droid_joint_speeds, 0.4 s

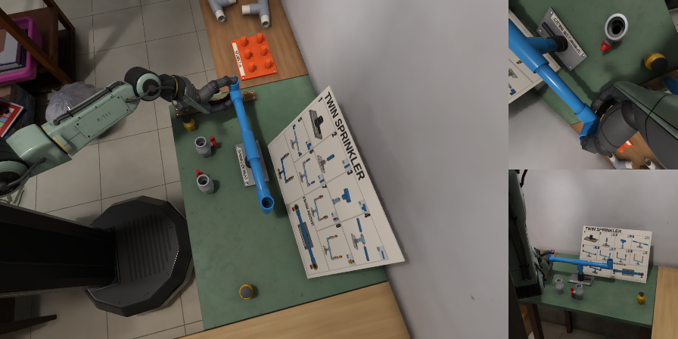R joints -31 7 76 -23 -39 -150, 661 248 137, 97 22 -8, -8 -3 -100, 46, tips 20 24 149, 30 88 150, 9 88 150, -14 51 68. Torso joints 840. Base. Camera 595 -270 821, 8 34 -94, 96 -28 -2

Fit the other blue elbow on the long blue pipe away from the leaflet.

[0.05, -0.03, 0.04, 0.04, 0.00, -0.06, 0.74, 0.006, 0.048, -0.017, 0.000, -0.025, -0.009, -0.002, -0.024, -0.012, 0.000, 0.000, 0.000, 0.000, 0.000, 0.000, 0.000]
